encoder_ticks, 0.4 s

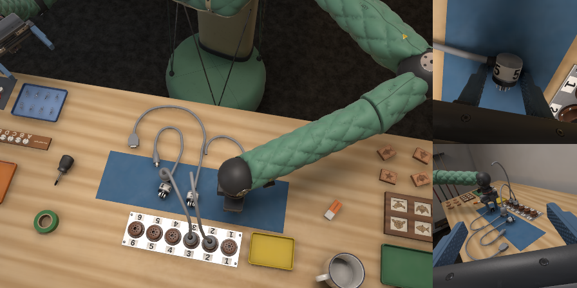R joints 33 43 -8 123 -77 56 -25, 692 -204 1083, 34 94 -7, 94 -34 0, 110. L joints 98 60 -105 105 92 -82 150, 761 373 820, 0 1 -100, 96 27 0, 46. Torso joints 522. Camera 1019 431 1863, -35 -15 -93, -38 92 0
2420,2533,1959,3444,1172,2689,1765,110,3165,2725,857,3238,3091,1118,3758,46,522

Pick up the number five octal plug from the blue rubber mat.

2419,2533,1959,3444,1172,2689,1765,110,3164,2725,858,3238,3091,1118,3757,6,522
